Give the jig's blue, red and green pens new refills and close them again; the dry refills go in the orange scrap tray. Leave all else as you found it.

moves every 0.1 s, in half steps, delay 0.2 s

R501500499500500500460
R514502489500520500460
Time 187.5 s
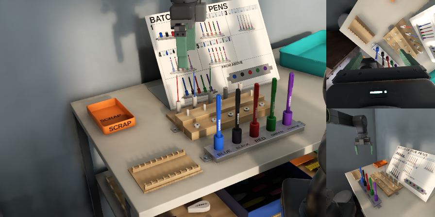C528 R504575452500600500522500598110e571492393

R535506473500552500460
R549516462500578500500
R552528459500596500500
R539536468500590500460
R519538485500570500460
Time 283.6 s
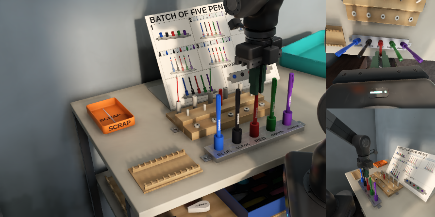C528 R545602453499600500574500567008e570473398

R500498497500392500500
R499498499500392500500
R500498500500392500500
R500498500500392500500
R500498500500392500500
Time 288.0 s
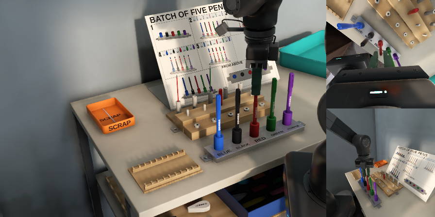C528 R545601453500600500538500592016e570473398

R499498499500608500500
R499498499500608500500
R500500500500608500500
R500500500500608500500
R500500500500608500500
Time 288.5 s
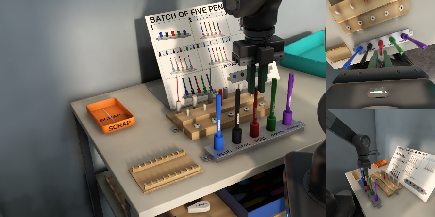C528 R545601453500600500599500515016e570473398

R500500497500608500500
R500500497500608500500
R500498500500608500500
R500498500500610500500
R499500499500610500500
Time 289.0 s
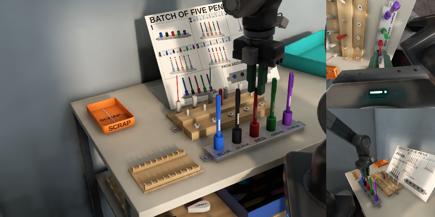C528 R545601453500600500563500422016e570473398

R500500497500608500500
R501500499500600500500
R500500500500588500500
R499500499500564500500
R499500499501530499500
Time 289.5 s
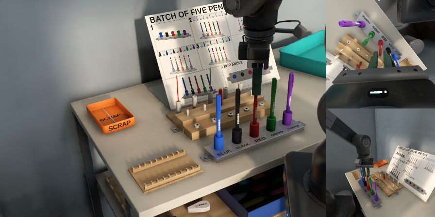C528 R545601453500600500469500405016e570473398

hold
hold
hold
R500498500500498500491
hold
hold
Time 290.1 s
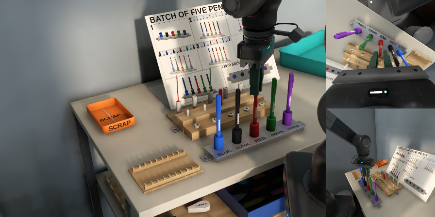C528 R545601453500600500450500414016e570473398

hold
hold
hold
R501500499500484500500
R501500499500452500500
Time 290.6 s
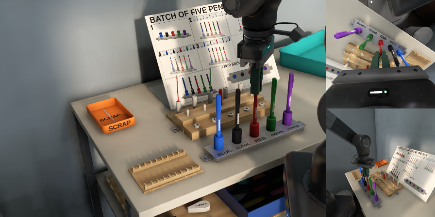C528 R545601453500600500450500413007e570473398

R499500499500422500500
R499500499500402500500
R500500500500394500500
R500500500499392501500
R500500500499392501500
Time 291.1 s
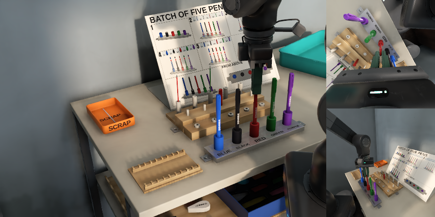C528 R545601453500600500502500400007e570473398

R500500500500392500500
R500500500500392500500
R499500499500392500500
R499500499500392500500
R501500499500390500500
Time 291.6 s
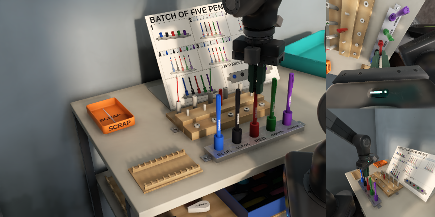C528 R545601454500600500587500450007e570473398

R501500499500390500500
R499500499500392500500
R499500499500392500500
R500500500500392500500
R500500500500392500500
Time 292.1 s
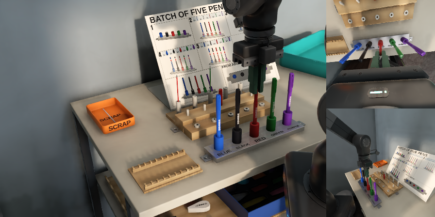C528 R545601453500600500587500550007e570473398

R500500500501392501500
R500500500501392501500
R500500497500392500500
R499500499500392500500
R500500500500392500500
